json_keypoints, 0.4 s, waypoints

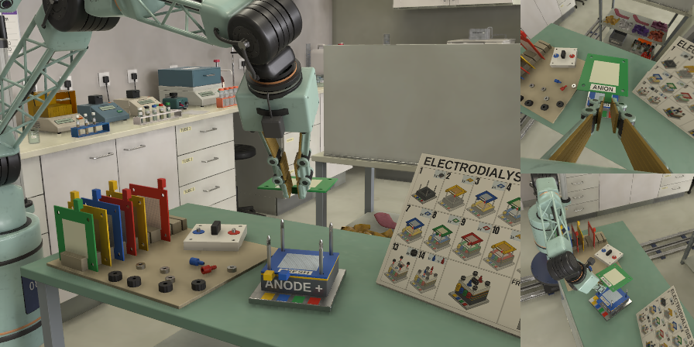R 891 -351 1105, 7 52 -85, 99 -14 -1, 16. Base. Camera 1006 -1465 1397, -15 96 -23, 99 15 -3
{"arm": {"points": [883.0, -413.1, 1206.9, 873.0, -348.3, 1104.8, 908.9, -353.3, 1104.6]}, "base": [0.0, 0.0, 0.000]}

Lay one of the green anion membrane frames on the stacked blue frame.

{"arm": {"points": [882.9, -416.5, 1099.3, 876.2, -351.0, 997.8, 907.6, -355.4, 997.8]}, "base": [0.1, 0.1, 0.000]}
